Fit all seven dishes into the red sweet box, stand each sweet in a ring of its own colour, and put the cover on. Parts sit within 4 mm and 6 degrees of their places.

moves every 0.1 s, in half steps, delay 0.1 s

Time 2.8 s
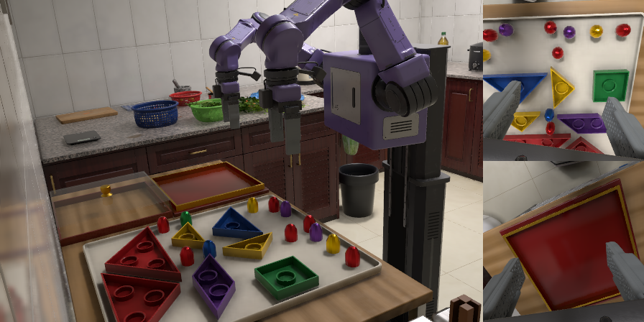C518 R486581582500600500524500403094e516514660 L519570473500600500523500403094e571490533

hold
L500506500
L500514500
L500530500
L500548500
L500562500
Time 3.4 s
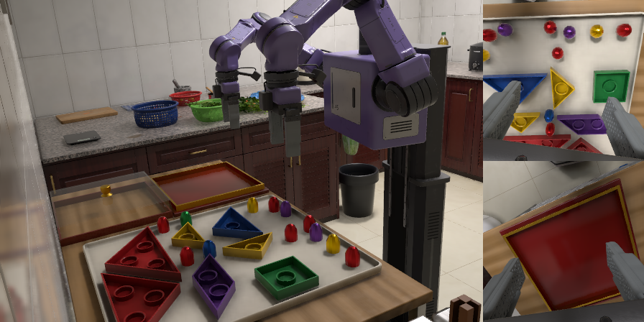C518 R486581582500600500524500403094e516514660 L519572473500600500524500403094e571491533

L500574500e483506479
L503576500e484504472
L500574500
L502564501
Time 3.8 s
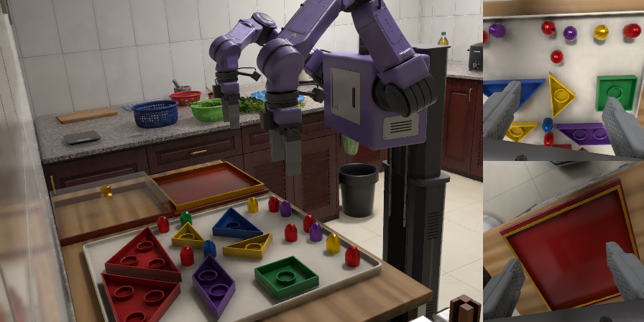C518 R486582582500600500524500403094e516514660 L519583473500600500524500403094e568492530

L500550500
L500532500
hold
L500506500
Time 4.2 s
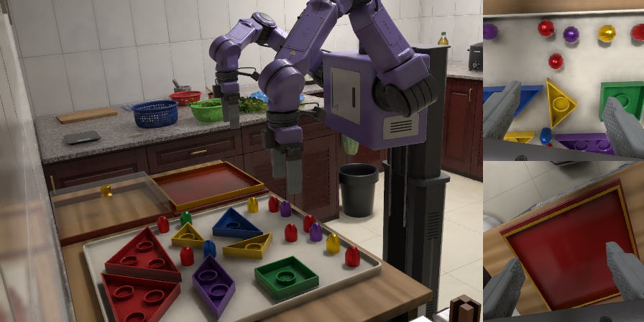C518 R486582582500600500524500403094e516514660 L519592473500600500524500403094e565493527

hold
hold
hold
B502500495
B507500483
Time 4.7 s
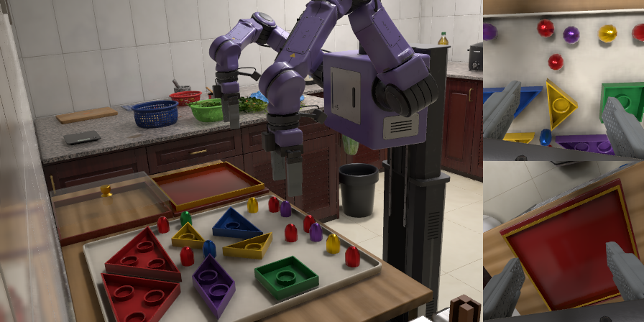C518 R486582582500600500524500403094e516514660 L519592473500600500523500403094e565493527

B515500466
R495502503 L495500503 B522499451
R493504505 B527499439
L493502505 B529498433
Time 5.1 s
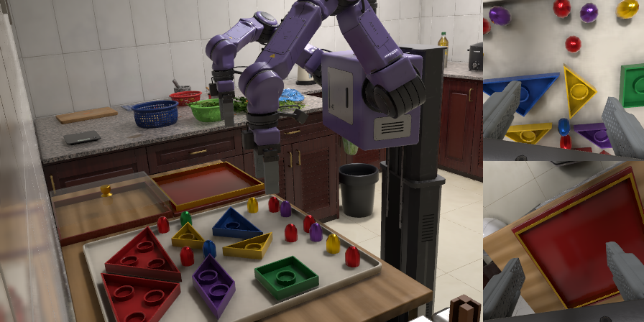C518 R482581591500600500515500401094e517514666 L504592479500600500515500401094e554493530

B530498431
R503498502 B529498434
L502498501 B526499442
B521499453
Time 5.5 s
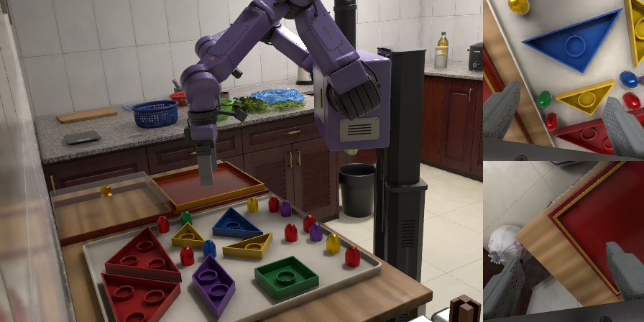C518 R472582615500600500495500400094e522514681 L471593501500600500495500400094e531493539

L501498498 B515499467
R504498495 L505498497 B508500483
L507498495
hold
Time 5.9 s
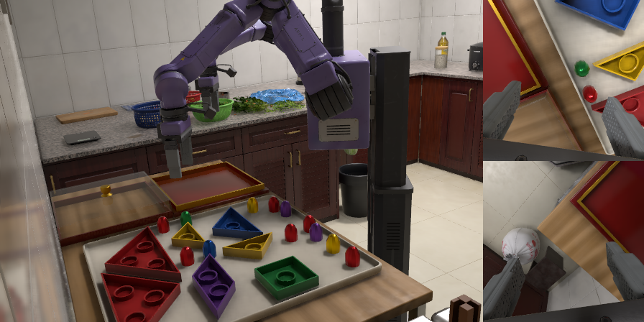C518 R468582628501600500484500401094e526514688 L455593514500600500484500401094e520493546

L504500495
hold
hold
R499500502
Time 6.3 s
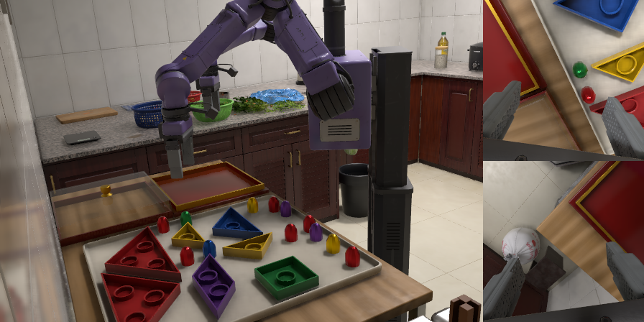C518 R469581627500600500484500401094e526514687 L457593513500600500484500401094e520493546

hold
hold
hold
hold
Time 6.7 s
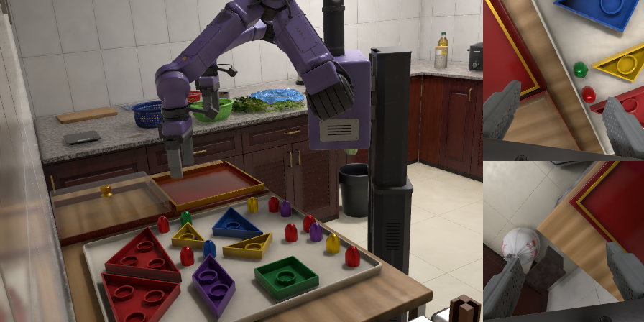C518 R469581627500600500484500401094e526514687 L457593513500600500484500401094e520493546

R504492508500502500500 L504500498500498500460
R512484517500506500500 L511500493500494500460
R526474541500512500500 L526502483500484500460
R544472568500520500500 L545508472500474500483
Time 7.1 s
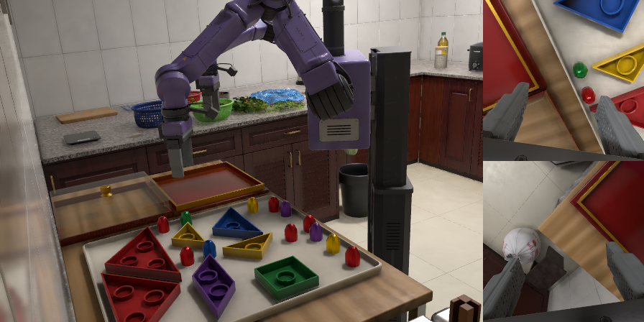C518 R469581628500600500483500401094e527513688 L457593513500600500485500401062e520493546

R561476594500528500500 L564522461500464500500
R572486613500534500500 L576536453500456500500
R577496619500536500500 L584554449500450500500
R575506615500536500500 L583568446500448500500e487504487
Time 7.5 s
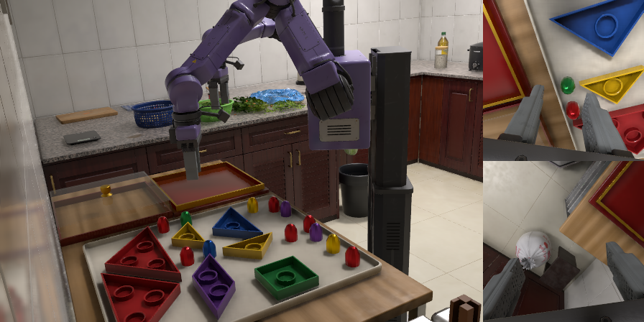C518 R477577641500600500470500404094e538514698 L465595508500600500502500400045e522492545

R566516600501532498500 L583578446500450500500e475508480
R554524581500526497500 L578580450498454499500e467510471
R536526554501518498500 L568578456498460499500e463510460
R521524532 L554572464498468499500e462512457
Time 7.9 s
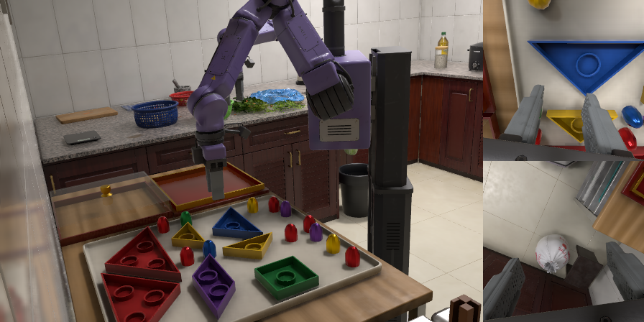C518 R488578658499600499454499411094e553521710 L479607500500600501530501405045e520492542

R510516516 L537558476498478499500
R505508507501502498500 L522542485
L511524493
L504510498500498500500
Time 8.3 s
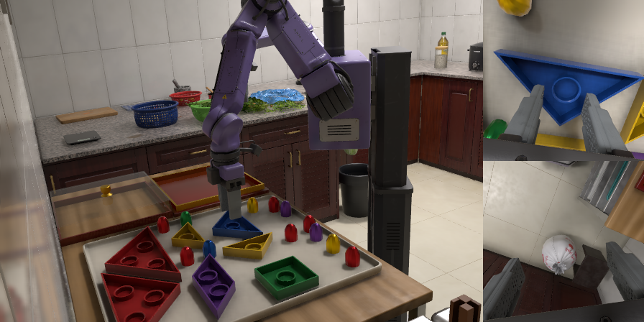C518 R490581662500600500450500414094e557524713 L486617495500600500543500410045e514494535

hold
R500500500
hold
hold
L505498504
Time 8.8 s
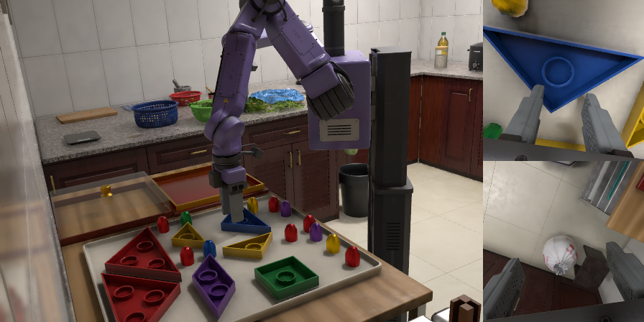C518 R490581662500600500450500414094e557524713 L486618495500600500544500410045e513495534

L508496509
L518496519
L525496527
L526498528499498502500
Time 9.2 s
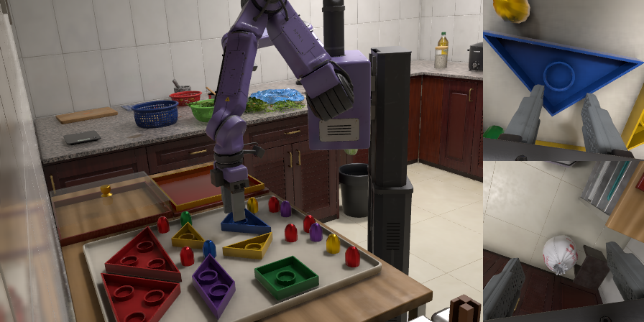C518 R490581662500600500450500414094e557524713 L488618496500600500544500410045e515494535

L523500523
L514504514
hold
hold
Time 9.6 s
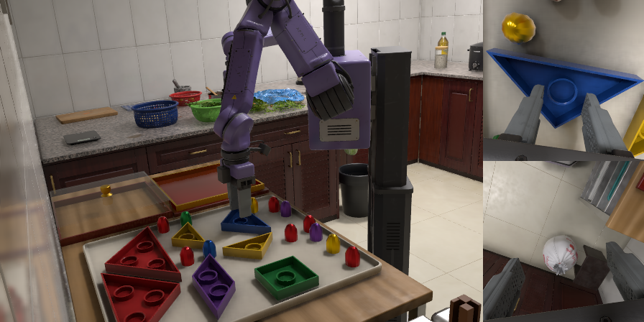C518 R490581662500600500450500414094e557524713 L491618500499600499545500411045e518492537

L500502500
hold
hold
L500506500501502498500
L502512501
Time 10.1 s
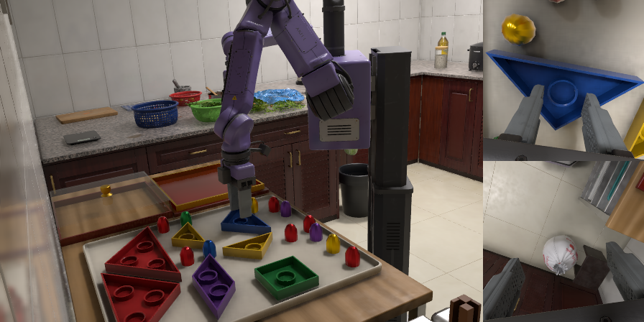C518 R490581662500600500450500414094e557524713 L491618500500600500545500411045e518492537

L502522501
L500526500
L500528500
L500526500
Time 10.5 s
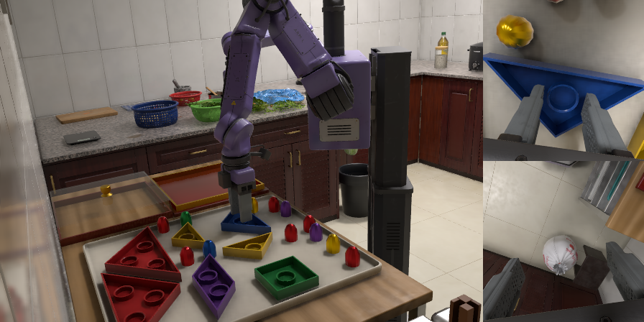C518 R490581662500600500450500414094e557524713 L491622500500600500544500410045e515493535

L500520500
L500514500
L500508500
hold
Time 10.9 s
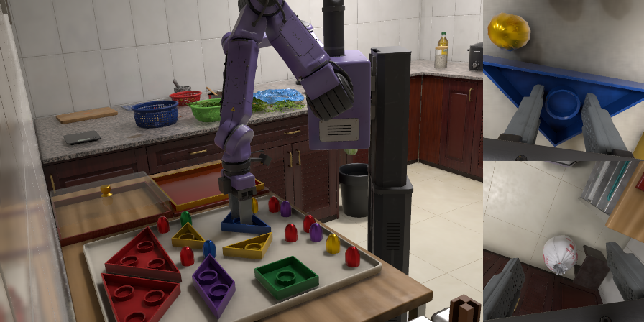C518 R490581662500600500450500414094e557524713 L491625500500600500544500410045e513495531

hold
L502500501500500500484
hold
hold
